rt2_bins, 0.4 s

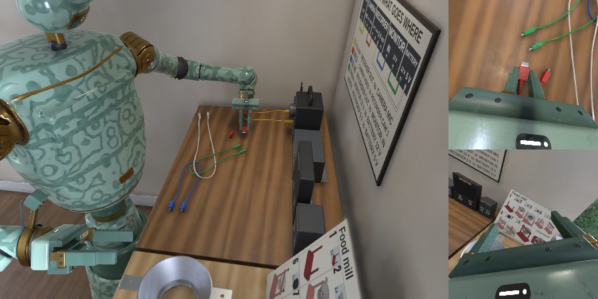R 418 -272 1167, 87 49 -9, 44 -65 62, 110. L 301 530 888, 18 -51 -84, -94 -33 -1, 20. Base. Camera 744 -469 1632, -38 69 -62, 89 46 -3

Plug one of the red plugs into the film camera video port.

0 128 128 128 128 128 128 0 141 127 148 127 128 206 254 128 128 128
